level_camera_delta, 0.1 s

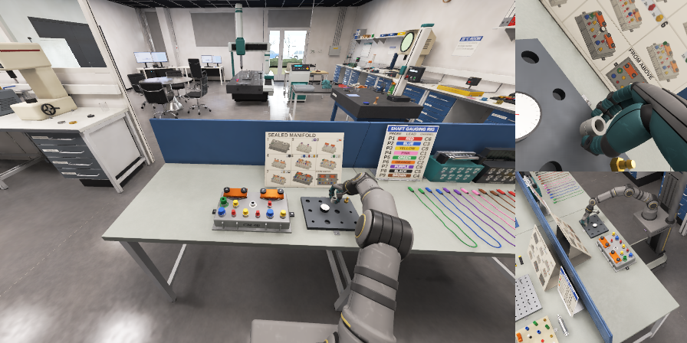R 373 600 597, 0 100 0, -13 0 99, 24, tips 13 20 104, 20 57 105, 5 56 105. Base. Camera 639, 0 59 81, 100 0 0

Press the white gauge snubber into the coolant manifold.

R500502500500500500492t500504500i500495500m500495500 B500500500
